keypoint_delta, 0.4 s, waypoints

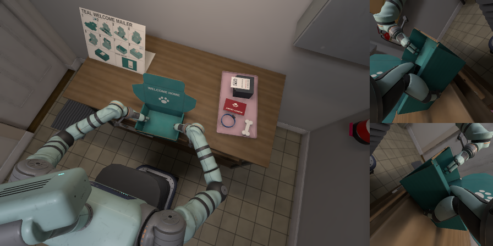R -14 981 301, 11 95 28, -94 0 35, 4, tips 13 32 103, 18 48 104, 4 50 102. L -241 973 357, 4 96 27, -98 -2 22, 21, tips 13 -24 103, 17 -57 104, 4 -58 104. Base. Camera 1797, 1 95 32, 100 -1 0

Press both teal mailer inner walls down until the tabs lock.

R502504499491501504499501500t504524489i499491497m500491495 L493503501526499497486497507t502485496i500509498m500505498 B500500500
